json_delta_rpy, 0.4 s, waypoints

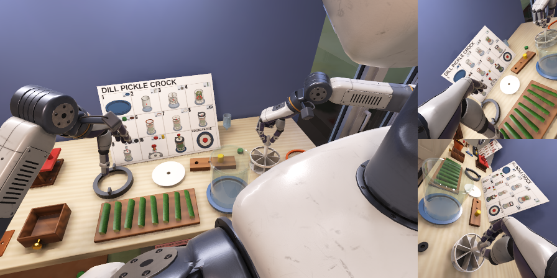R 482 -207 131, 0 0 -100, 67 75 0, 9, tips 15 34 125, 24 58 126, 6 58 125, -10 40 66, -22 39 60. L 487 263 232, 0 0 -100, -85 53 0, 96, tips 15 12 123, 21 -106 124, 4 -106 125, -13 -107 122, -28 -104 102. Base. Camera 2 203 621, 72 -29 -63, -39 -92 -2

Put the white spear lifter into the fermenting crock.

{"right": {"position": {"x": 0.1, "y": 0.1, "z": 4.2}, "grip": 0.00, "thumb": {"thumb_x": 0.0, "thumb_y": 7.4, "thumb_z": -1.7}, "index": {"index_x": 0.0, "index_y": -5.0, "index_z": 0.0}, "middle": {"middle_x": 0.1, "middle_y": -5.1, "middle_z": -0.6}, "ring": {"ring_x": 0.0, "ring_y": 0.0, "ring_z": -1.0}, "little": {"little_x": 0.0, "little_y": 0.0, "little_z": -1.0}}, "base": {"forward": 0.0, "left": -0.2, "turn_left": 0.0}}
